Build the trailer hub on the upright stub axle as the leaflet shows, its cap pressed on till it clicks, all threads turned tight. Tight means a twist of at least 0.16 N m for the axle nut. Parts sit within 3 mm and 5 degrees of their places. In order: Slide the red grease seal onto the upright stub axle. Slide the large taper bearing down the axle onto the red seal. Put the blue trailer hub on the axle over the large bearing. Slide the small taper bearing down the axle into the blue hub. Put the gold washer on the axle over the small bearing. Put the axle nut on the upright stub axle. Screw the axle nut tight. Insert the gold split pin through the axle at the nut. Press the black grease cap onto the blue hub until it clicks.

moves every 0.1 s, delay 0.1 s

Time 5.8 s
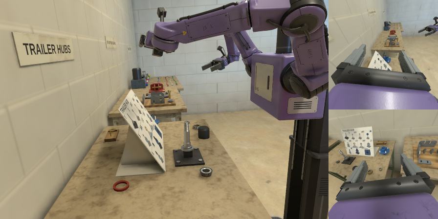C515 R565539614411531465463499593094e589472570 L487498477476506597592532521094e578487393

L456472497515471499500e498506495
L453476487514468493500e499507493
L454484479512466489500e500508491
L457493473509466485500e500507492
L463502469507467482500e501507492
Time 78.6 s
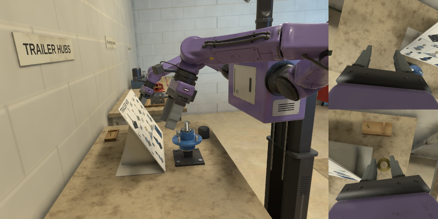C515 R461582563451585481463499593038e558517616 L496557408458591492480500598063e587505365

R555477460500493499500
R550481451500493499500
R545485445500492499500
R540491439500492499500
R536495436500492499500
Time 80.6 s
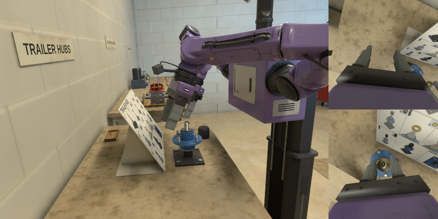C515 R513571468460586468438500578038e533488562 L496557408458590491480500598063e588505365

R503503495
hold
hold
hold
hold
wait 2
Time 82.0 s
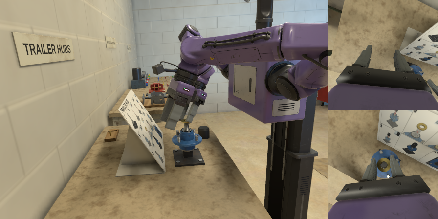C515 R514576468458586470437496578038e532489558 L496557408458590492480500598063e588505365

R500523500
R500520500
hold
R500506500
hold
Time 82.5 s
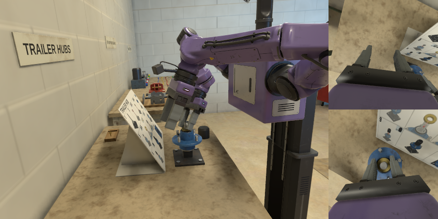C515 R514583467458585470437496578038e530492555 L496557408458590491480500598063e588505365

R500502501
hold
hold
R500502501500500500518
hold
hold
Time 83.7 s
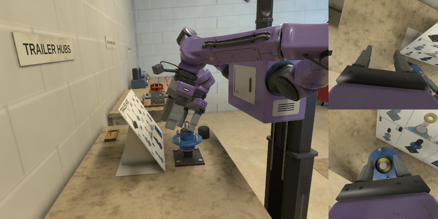C515 R514583468458585469437496578056e530492555 L496557408458590492480500598063e588505365

R512464515501500499500
R512454524
R505453538502500497500
R496458549503499496500
R484469558505499494500e526505566
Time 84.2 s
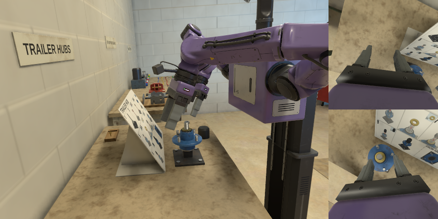C515 R517567479459587471437497578056e538486572 L496557408458590492480500598063e588505365

R477479563506498492500e525513563
R473490565506498491500
R473497566506498491500
R474505567507499491500
R476511569507499491500
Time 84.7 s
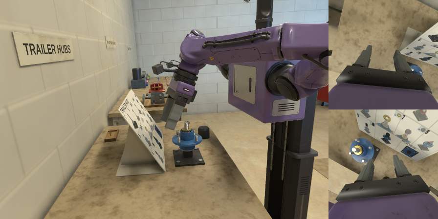C515 R507562505470593477434498575056e547494596 L496557408458590492480500598063e588505365

R481516569508499491500
R486521570507498491496
R493525569508498492500
R499529569507499492500
R507532567508499492500
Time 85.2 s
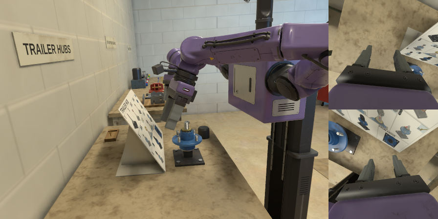C515 R501570533482597485432499574052e557507611 L496557408458590492480500598063e588505365

R513535565508499491500e527549529
R520537562508498491500e529562527
R525539560508498491500
R530540556508498492500
R533541554507499493500e547579509
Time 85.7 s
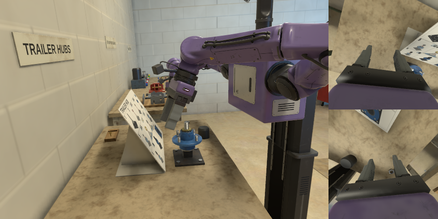C515 R509585558494600494430500572052e570532622 L496557408458591492480500598063e588505365

R536542550506499494500e555573502
R538542548e563559495
R536540542504500497500e562542492
R531536536
R523528526
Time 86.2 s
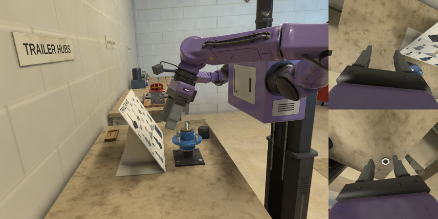C515 R523601577499600499430500571052e594556621 L496557408458590492480500598063e588505365

R515520517
hold
R503505503
hold
hold
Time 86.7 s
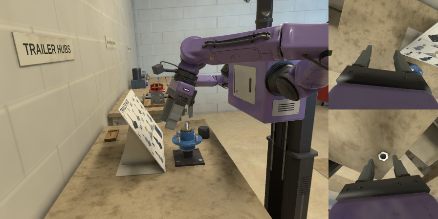C515 R527606581500600500430500571052e601558619 L496557408458590492480500598063e588505365

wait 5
R500507500
R500514501
R500522501
R500525501499500499500
R500522500
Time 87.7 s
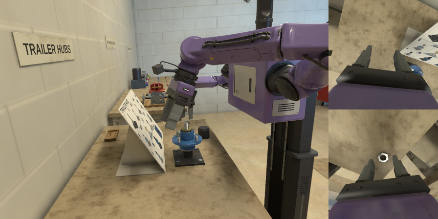C515 R527611581500600500430500571052e602559619 L496557408458590492480500598063e588505365

R500517500
hold
R500504500
hold
hold
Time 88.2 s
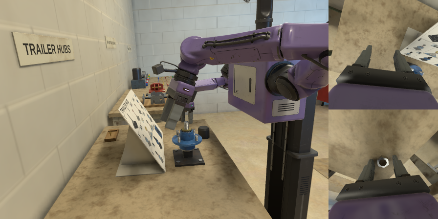C515 R527617581501600499430501571052e602560619 L496557408458590492480500598063e588505365

R500500500500500501466
hold
hold
hold
hold
hold
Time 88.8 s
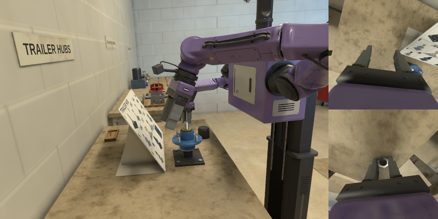C515 R527617581500600499430500571029e602560618 L496557408458590491480500598063e588505365

R499491498
R498481494500499500500
R491471480500495500500
R484466464500489500500
R478465451500479500500
R477467446500470500500
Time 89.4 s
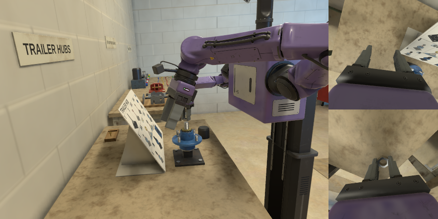C515 R524608574500600500425500566029e590554622 L496557408458590491480500598063e588505365

R479470446500463500500
R481473449500460500500
R484474449500458500500
R485476448499457499500
R486476445499457499500
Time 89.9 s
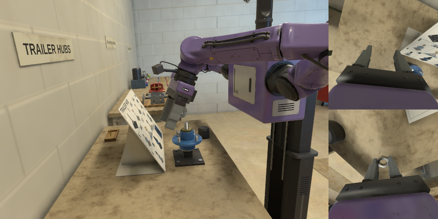C515 R515596553500600501402500519029e560519617 L496557408458590491480500598063e587505365

R487477444498456500500
R489477443498456500500
R492478443498456500500
R494478443499456500500
R495478443499456500500
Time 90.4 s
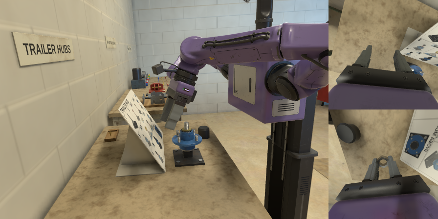C515 R511586530500600501409501459029e543503599 L496557408458590491480500598063e587505365

R497479443499456500500
R499480443499456500500
R501480443499456500500
R503481442499456500500
R505481440499457500500
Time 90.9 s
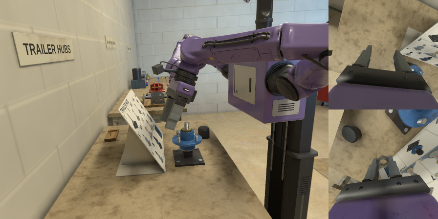C515 R510578507500600501450501413029e534496580 L496557408458590491480500598063e588505365

R507482437499459500500
R510484435499466500500
R512487436499474499500
R511493442499484500500
R510500451
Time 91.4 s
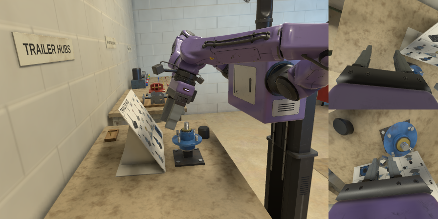C515 R513571482500600501498501400029e528494559 L496557408458590491480500598063e588505365

R508505464499497500500
R505507477
R502505489
R501503496
R500501499
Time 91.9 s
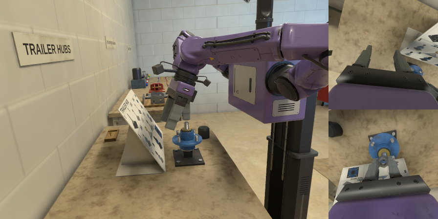C515 R516573469500600500502500400029e527496550 L496557408458590491480500598063e588505365

hold
hold
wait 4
R500505501
R500511501500499499500
R500517501
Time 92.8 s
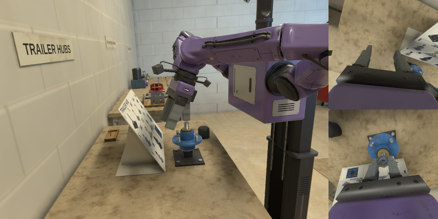C515 R516574469500600500502500400029e526497549 L496557408458590492480500598063e588505365

R500519500
R499519500
R500516500500503500500e498504496
R500511500500515500500
R500505500500530500500
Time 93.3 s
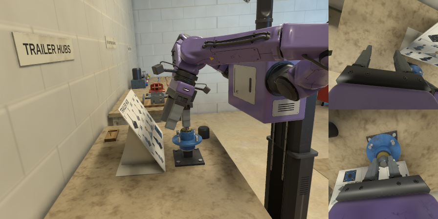C515 R516581469501600500502500400029e525499548 L496557408458590492480500598063e588505365

R499502500500548500500
R499502500500562500500
R499502500500570500500
R499502500500573500500e503494499
R499502500500573500500
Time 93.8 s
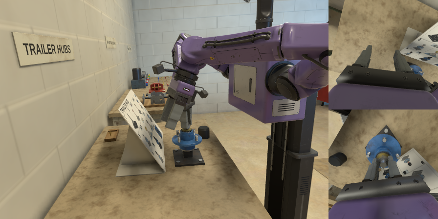C515 R516582469501600500434500425029e525498548 L496557408458590491480500598063e588505365

R499502500500574501500
R499502500500574500500
R499502500500574500500
R499502500500574500500
R499502500500574500500e505493495
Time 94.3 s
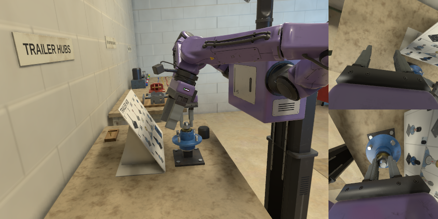C515 R516582469500600499402501519029e526496547 L496557408458590491480500598063e588505365

R499502500500574500500
R499502500500573500500
R499502500500573500500
R499502500500574500500
R499502500500574500500e508491492
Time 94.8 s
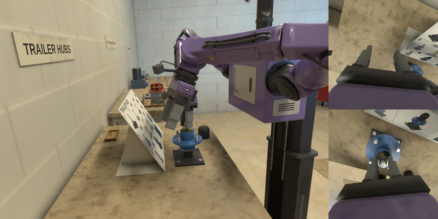C515 R516582469499600499467501594029e529493546 L496557408458590491480500598063e588505365

R499502500500574500500
R499502500500574500500
R499502500500574500500
R499502500500574500500
R499502500500572500500e510490490
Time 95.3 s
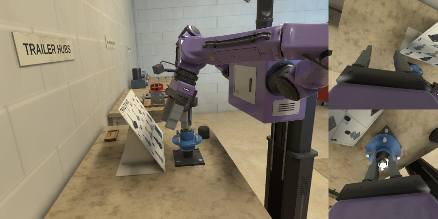C515 R516582469499600500565500576029e532489543 L496557408458590491480500598063e588505365

R499502500500565500500
R499502500500555500500
R499502500500536500500
R499502500500519500500
hold
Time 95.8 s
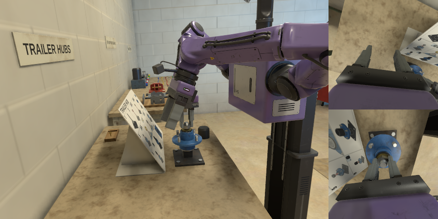C515 R516582469500600501600500508029e535486540 L496557408458590491480500598063e588505365

hold
hold
R499502500500500500514
hold
hold
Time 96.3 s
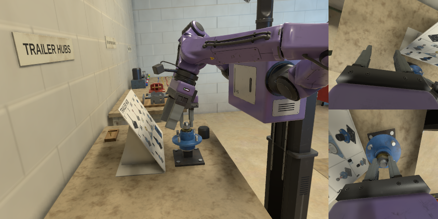C515 R516582469500600501600500504043e535487540 L496557408458590492480500598063e588505365

hold
R501499501500497500500
R501499501500482500500
R500500500500464500500
R500500500500446500500
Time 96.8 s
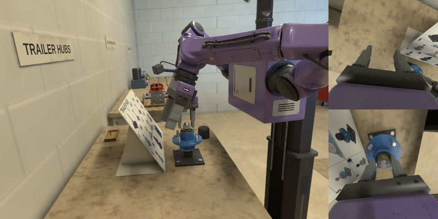C515 R516582469499600501599500514043e534487540 L496557408458590492480500598063e588505365

R500500500500435500500
R500500500500429500500e492508507
R500500500500428500500
R500500500500427500500
R501499500500427500500
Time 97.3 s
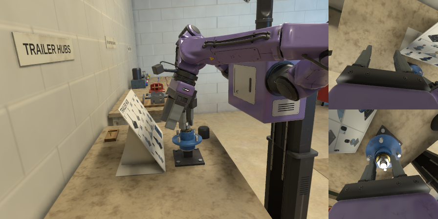C515 R516582469499600500548500588043e530491544 L496557408458590492480500598063e588505365

R500499501500427500500
R500499500500427500500e494507505
R500500500500427500500
R500500500500427500500
R500500500500427500500
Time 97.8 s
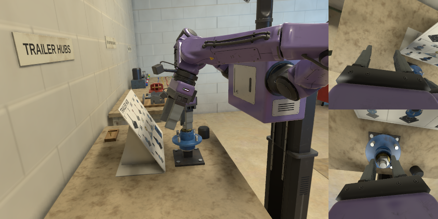C515 R516582469499600499448500586043e528494546 L496557408458590492480500598063e588505365

R500500501500427500500
R500500500500427500500e497505503
R500499500500427500500
R500499500500427500500
R501500500500427500500
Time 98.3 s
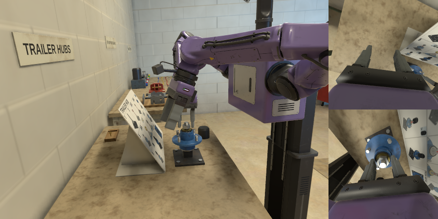C515 R516582469500600499400500499043e526497548 L496557408458591492480500598063e588505365

R500500500500427500500
R500500501500427500500
R500499500500427500500e499502500
R500500500500427500500
R500500500501427500500
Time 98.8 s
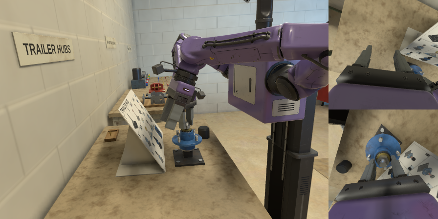C515 R516582469501600499451500413043e525499548 L496557408458590492480500598063e588505365

R500500500501427500500
R500499500501432500500
R500499500500440500500
R500500500500459500500
hold
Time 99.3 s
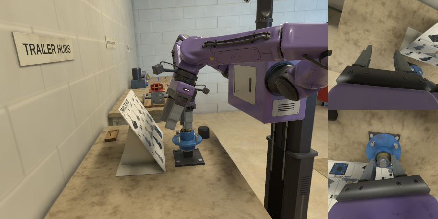C515 R516582469500600501543500410043e524500548 L496557408458590492480500598063e588505365

hold
hold
hold
R500500501500500500475
hold
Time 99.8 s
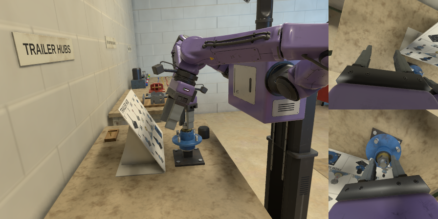C515 R516582469500600501554501416041e524500548 L496557408458590492480500598063e588505365

R500499501
hold
R500499501500503500500
R500499501500518500500
R500499501500536500500e502496499
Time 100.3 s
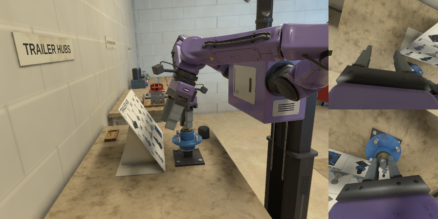C515 R516582469500600501550501413029e524500548 L496557408458591492480500598063e588505365

R500500501500555500500
R500500501500565500500
R500500501500571500500
R500500501500572500500
R500500500500573500500e503495500
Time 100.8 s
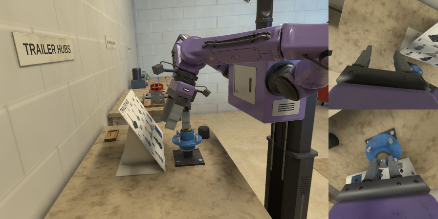C515 R516582469501600500465501406029e525499548 L496557408458590492480500598063e588505365

R500500500500573500500
R500500500500573500500
R500500500500573501500
R500500500500573501500
R500500500500574501500e505492498
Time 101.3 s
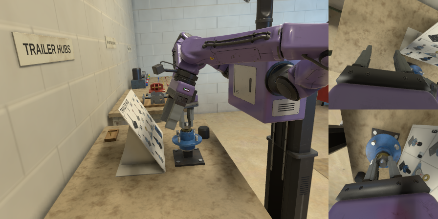C515 R516582469501600500402501483029e526498548 L496557408458590491480500598063e588505365

R500500500500574501500
R499500500500573501500
R499500500500573501500
R499500500500573501500e506491495
R499500500500573501500
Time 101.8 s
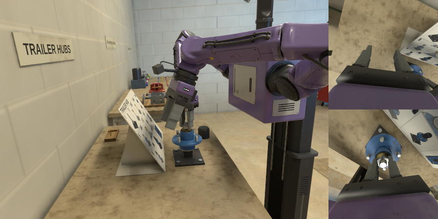C515 R516582469500600499436501576029e527495547 L496557408458590491480500598063e588505365

R499500500500573501500
R499500500500573501500
R499500500501573500500e508490492
R499500500501573500500
R499500501501574500500
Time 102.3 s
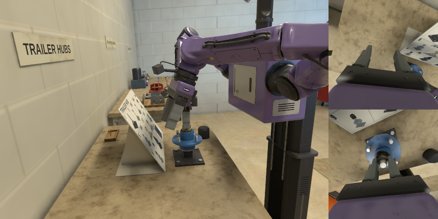C515 R516582469499600500533501594029e530491544 L496557408458590491480500598063e588505365

R499500501501574500500
R499500501501573500500
R499500501501568500500e511490491
R499500501501560500500
R499500501501541500500
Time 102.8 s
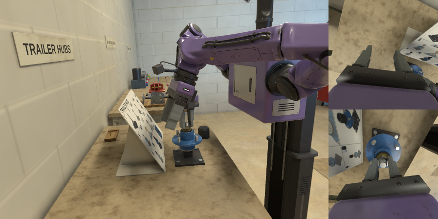C515 R516582469499600500597500523029e534488541 L496557408458590492480500598063e588505365

hold
hold
hold
hold
R499500501500500500514
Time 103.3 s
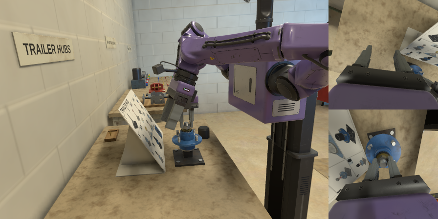C515 R516582469500600501600500504029e535487540 L496557408458590492480500598063e588505365

hold
R500500501
hold
R501499500501497500500
R501499500501482500500
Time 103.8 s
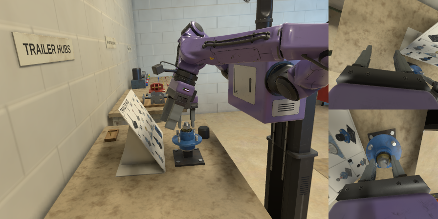C515 R516582469499600501600500505043e535487540 L496557408458590492480500598063e588505365

R500500500500464500500
R500500500500446500500
R500500500500435500500
R500500500500429500500e492508507
R500500500500427500500
